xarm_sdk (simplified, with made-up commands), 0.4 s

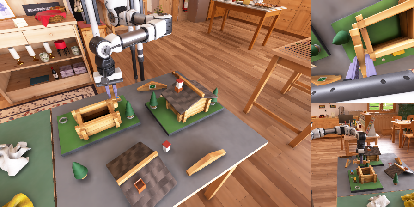R 734 -149 930, -1 0 -100, 3 -100 0, 17. Base. Camera 1313 -154 1372, -69 26 -67, 35 94 0
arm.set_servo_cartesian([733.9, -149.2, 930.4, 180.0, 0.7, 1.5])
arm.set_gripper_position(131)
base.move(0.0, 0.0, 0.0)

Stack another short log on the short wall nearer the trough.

arm.set_servo_cartesian([762.7, -171.6, 919.7, 180.0, -0.4, 9.0])
arm.set_gripper_position(0)
base.move(0.1, 0.1, 0.0)
